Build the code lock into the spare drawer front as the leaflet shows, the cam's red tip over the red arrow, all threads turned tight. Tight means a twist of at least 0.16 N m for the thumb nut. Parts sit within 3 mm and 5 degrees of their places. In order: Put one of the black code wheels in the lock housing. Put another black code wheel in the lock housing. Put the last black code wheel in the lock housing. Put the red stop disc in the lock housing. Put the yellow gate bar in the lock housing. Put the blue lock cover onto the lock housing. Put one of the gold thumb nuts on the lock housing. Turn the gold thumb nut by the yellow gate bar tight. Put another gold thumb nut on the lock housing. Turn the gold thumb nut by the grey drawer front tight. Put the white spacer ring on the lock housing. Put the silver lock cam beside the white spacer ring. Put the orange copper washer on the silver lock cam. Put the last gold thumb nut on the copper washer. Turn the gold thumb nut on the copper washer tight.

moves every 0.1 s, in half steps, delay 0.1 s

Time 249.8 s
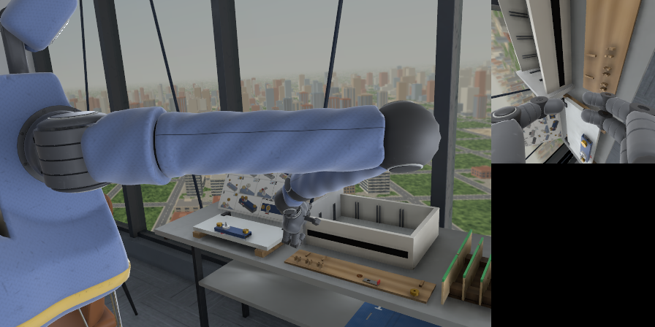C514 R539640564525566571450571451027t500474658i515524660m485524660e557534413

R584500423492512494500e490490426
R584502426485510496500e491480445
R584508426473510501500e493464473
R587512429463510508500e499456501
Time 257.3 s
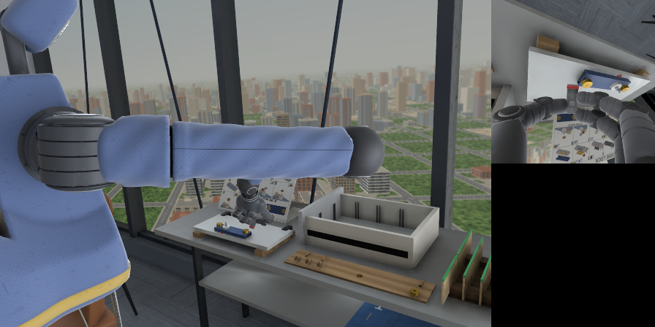C514 R495645605503579561409477535011t500481659i515514660m485514660e551551464

R436504557462516512500
R438504557462516509500
R440506556463516508500
R441506554465514504500
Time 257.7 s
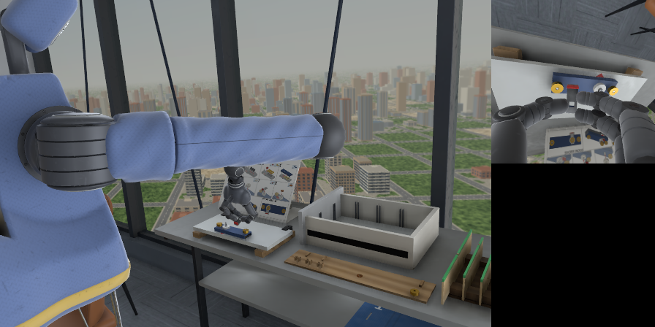C514 R479647619499594534418480554011t500481659i515514660m485514660e533545503

R444504552465512501500e399482626
R448506547466510500500e394478617
R464512532467506498500e397468603
R481514515475504497500e417468578
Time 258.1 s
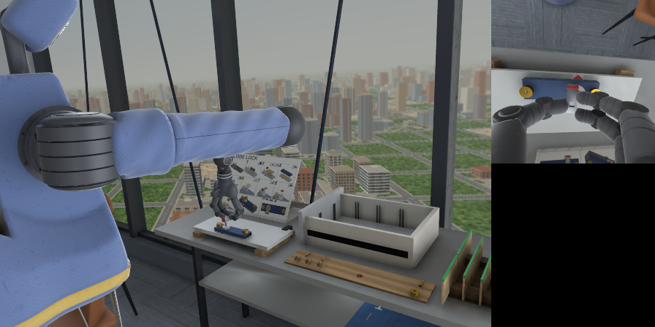C514 R468650629499600509424493564011t500481659i515514660m485514660e511540529

R494504506486502497500
R497500500
hold
hold
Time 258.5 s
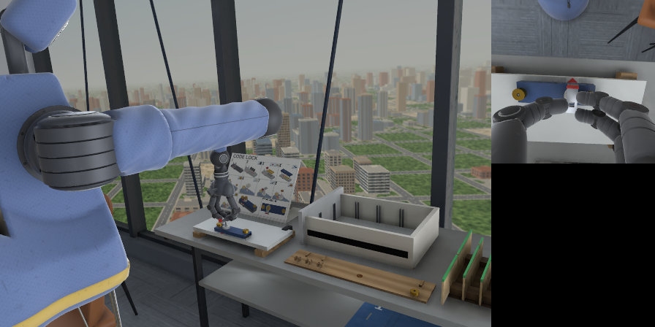C514 R467651630500600499425500566011t500481659i515514660m485514660e506538534

R499498499501498499500
R496498499497492494500
R494500497493488493500
R493504498496492496500
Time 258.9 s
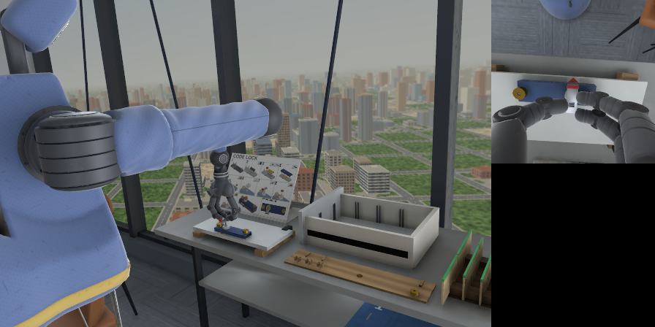C514 R467651630502600499423502563011t500481659i515514660m485514660e505537535

R499508499
R500510497
R499508499
R497508500
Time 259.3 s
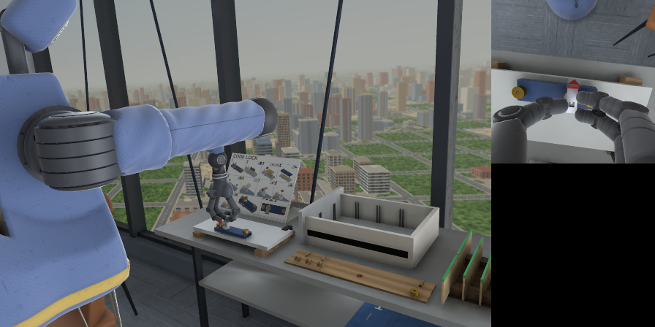C514 R467653630503600497421504561011t500481659i515514660m485514660e503537536

R497508500
R496508499
R497508497
R499508499
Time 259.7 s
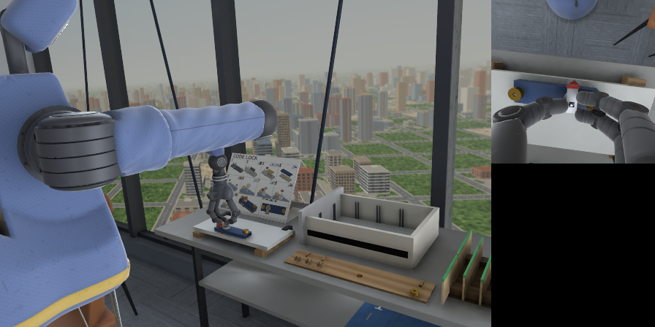C514 R467655630503600497421505561011t500481659i515514660m485514660e502539536

R497508500
R497504500
hold
hold
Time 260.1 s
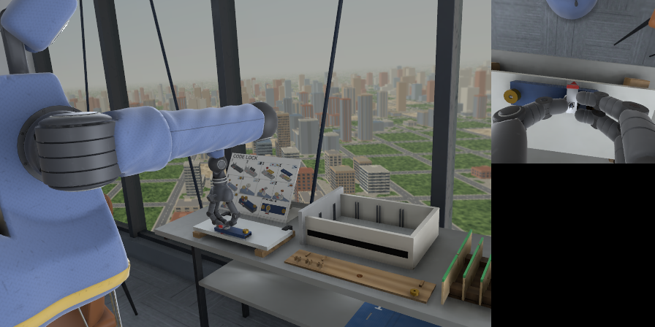C514 R467657629503600497421504561011t500481659i515514660m485514660e502540536

Ri500496498e494494506
R499496499t500502498i500498499m500499499
R499494499t500499500i500501500m500501500e493484510
R499494499t500498500i500502500m500502500e491478508
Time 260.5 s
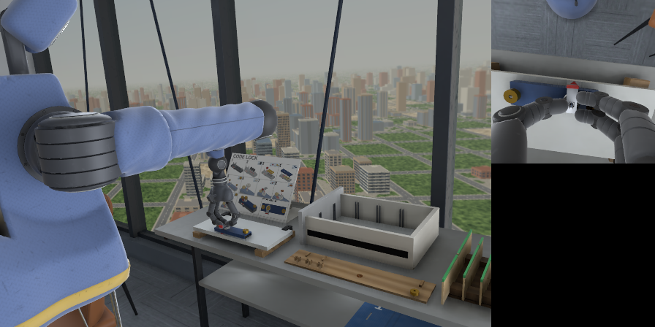C514 R467657629503600497421504561011t500481659i515514660m485514660e502539537

R497492500t500496500i500503500m500503500e493480507
R499494499t500494500i500508500m500508500e494486506
Rt500496500e496494504
Rt500499500
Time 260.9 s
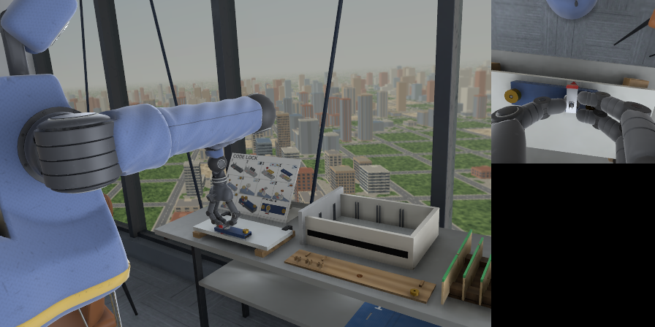C514 R466657629503600497421505561018t500477659i515517660m485517660e501534538

hold
hold
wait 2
R499500499
hold
